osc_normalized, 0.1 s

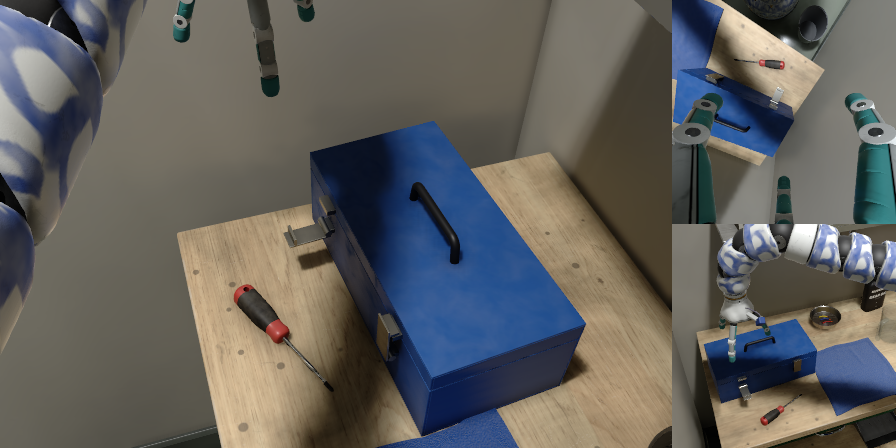R 587 474 399, 0 0 -100, 0 100 0, 142, tips 0 -82 147, 71 41 147, -71 41 147. Camera 475 -207 841, 20 65 -73, 96 -29 0

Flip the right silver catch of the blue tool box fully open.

[-0.001, 0.002, 0.002, 0.001, 0.000, 0.001, -1.00, 0.000, 0.006, 0.000, -0.006, 0.000, 0.000, 0.006, 0.000, 0.000]
